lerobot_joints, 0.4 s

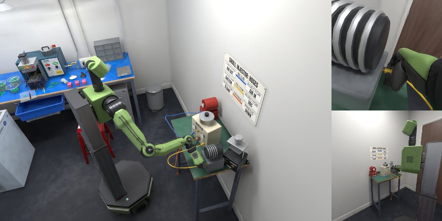R joints 4 50 77 -82 116, 404 -655 840, 25 -28 -93, -42 -90 16, 1, tips 14 36 105, 18 58 107, 7 45 62, -10 43 56. Torso joints 714. Base. Camera -266 -1253 2131, 42 63 -65, 79 -60 -7
{"j1.pos": 3.8, "j2.pos": 50.0, "j3.pos": 76.8, "j4.pos": -82.0, "j5.pos": 116.0, "grip.pos": 1, "thumb_x.pos": 14.1, "thumb_y.pos": 35.6, "thumb_z.pos": 105.1, "index_x.pos": 18.5, "index_y.pos": 57.9, "index_z.pos": 107.0, "middle_x.pos": 6.6, "middle_y.pos": 45.4, "middle_z.pos": 62.2, "ring_x.pos": -10.3, "ring_y.pos": 43.0, "ring_z.pos": 55.6, "t1.pos": 713.7, "forward.pos": 0.0, "left.pos": 0.0, "turn_left.pos": 0.0}

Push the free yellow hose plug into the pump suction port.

{"j1.pos": 4.2, "j2.pos": 50.0, "j3.pos": 76.8, "j4.pos": -82.4, "j5.pos": 115.5, "grip.pos": 6, "thumb_x.pos": 12.8, "thumb_y.pos": 32.0, "thumb_z.pos": 105.6, "index_x.pos": 18.1, "index_y.pos": 61.4, "index_z.pos": 106.8, "middle_x.pos": 6.7, "middle_y.pos": 45.4, "middle_z.pos": 62.3, "ring_x.pos": -10.4, "ring_y.pos": 42.9, "ring_z.pos": 55.6, "t1.pos": 713.8, "forward.pos": 0.0, "left.pos": 0.0, "turn_left.pos": 0.0}
